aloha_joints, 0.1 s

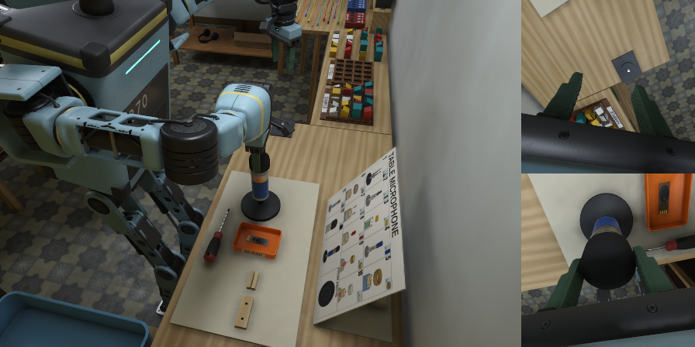R joints 105 11 -104 99 -89 77 -93, 392 10 217, 0 -2 -100, 2 -100 2, 59. L joints 127 62 -105 116 -76 92 -77, 396 308 369, 1 0 -100, -78 63 -1, 60. Torso joints 502. Base. Camera 582 -687 889, -18 68 -71, 97 24 -2
[2.225, 1.086, -1.834, 2.023, -1.328, 1.602, -1.340, 0.55, 1.828, 0.184, -1.815, 1.727, -1.554, 1.347, -1.629, 0.54, 0.502, 0.000, 0.000, 0.000]

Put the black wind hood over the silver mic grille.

[2.225, 1.087, -1.834, 2.023, -1.328, 1.602, -1.340, 0.55, 1.827, 0.184, -1.815, 1.726, -1.554, 1.347, -1.630, 0.67, 0.502, 0.000, 0.000, 0.000]
